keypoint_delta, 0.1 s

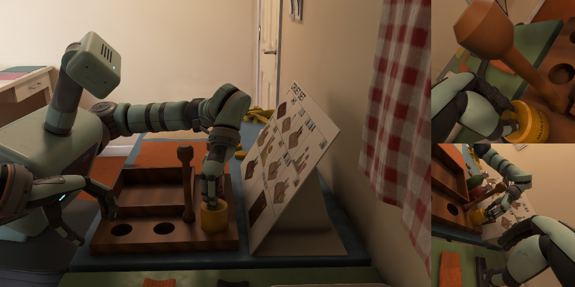R -188 310 461, 40 91 8, 63 -34 70, 40, tips 13 13 104, 18 66 105, 4 65 105. L -17 388 661, -1 100 0, 28 0 96, 10, tips 12 -22 104, 17 -44 105, 3 -46 105. Base. Camera 482, -1 37 93, 100 2 0

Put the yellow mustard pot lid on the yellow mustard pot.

R500500500503499503497503497t500500500i500500500m500500500 L500500500497500490503500510t501488497i499508497m500504498 B500500500
